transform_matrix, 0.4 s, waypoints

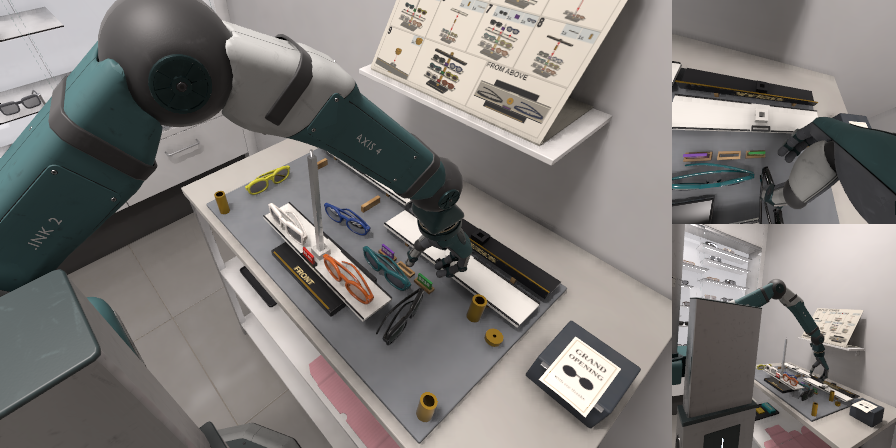R -83 -573 132, 33 21 -92, -57 -73 -37, 46, tips 16 16 125, 21 77 126, 4 77 125. Base. Camera -332 -161 712, 55 -44 -71, -65 -76 -3
matrix: 0.749 -0.574 0.331 -0.083 -0.652 -0.728 0.211 -0.573 0.120 -0.374 -0.920 0.132; gripper: 0.046; thumb: 0.016 0.016 0.125; index: 0.021 0.077 0.126; middle: 0.004 0.077 0.125
base: 0.000 0.000 0.000

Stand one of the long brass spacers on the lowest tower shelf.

matrix: 0.986 -0.150 -0.073 -0.108 -0.141 -0.983 0.115 -0.602 -0.089 -0.103 -0.991 0.121
